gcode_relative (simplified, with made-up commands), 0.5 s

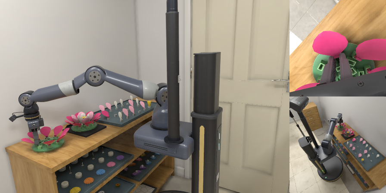R 569 433 40, 0 -1 -100, 89 -45 0, 11. Base. Camera -411 939 468, 52 -82 -22, -85 -53 -4

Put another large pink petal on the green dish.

G91 G1 X1.7 Y1.7 Z6.2 A0.3 B-0.3 C0.0 S26.1
